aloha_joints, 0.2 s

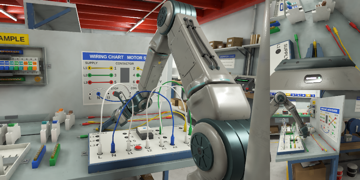R joints 15 35 9 117 84 46 37, 581 102 15, 36 73 -58, 89 -45 -1, 11. Torso joints 472. Base. Camera -118 289 292, 88 -45 -14, -45 -89 2
[0.261, 0.604, 0.149, 2.049, 1.463, 0.811, 0.642, 0.10, 0.472, 0.000, 0.000, 0.000]

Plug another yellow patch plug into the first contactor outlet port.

[0.247, 0.576, 0.139, 2.042, 1.420, 0.804, 0.699, 0.00, 0.473, 0.000, 0.000, 0.000]
